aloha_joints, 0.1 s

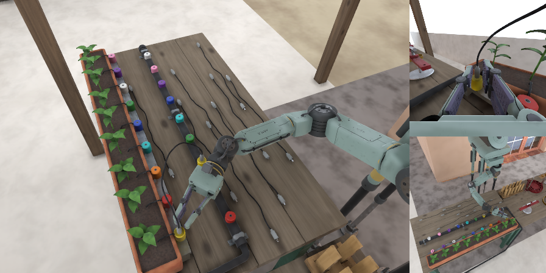R joints 92 73 -87 98 -29 34 -79, 805 -204 112, 80 60 -4, 60 -80 3, 20. Torso joints 610. Base. Camera 886 105 841, -26 -57 -78, -91 41 0
[1.609, 1.268, -1.522, 1.704, -0.506, 0.587, -1.373, 0.17, 0.610, 0.000, 0.000, 0.000]

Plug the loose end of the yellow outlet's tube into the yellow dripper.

[1.655, 1.379, -1.484, 1.681, -0.524, 0.706, -1.373, 0.17, 0.611, 0.000, 0.000, 0.000]
